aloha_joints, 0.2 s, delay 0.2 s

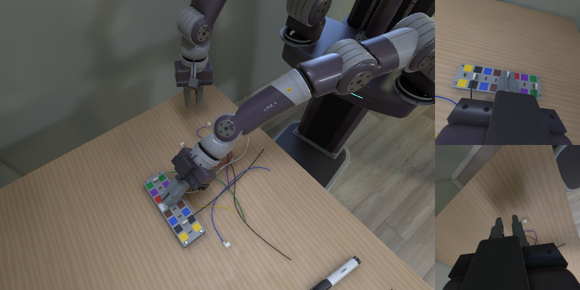R joints 12 28 6 103 0 35 114, 482 -277 871, 14 -3 -99, -80 59 -13, 22. L joints -29 64 20 34 -60 17 69, 725 -120 842, 80 -15 -58, -19 -98 0, 4. Torso joints 591. Camera 811 126 1423, -40 -37 -84, -67 74 -1
[-0.511, 1.118, 0.349, 0.588, -1.040, 0.304, 1.213, 0.05, 0.204, 0.491, 0.102, 1.801, -0.001, 0.608, 1.997, 0.23, 0.591]

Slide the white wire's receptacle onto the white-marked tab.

[-0.513, 1.108, 0.309, 0.662, -1.097, 0.299, 1.270, 0.00, 0.204, 0.482, 0.109, 1.799, -0.001, 0.611, 1.997, 0.23, 0.590]
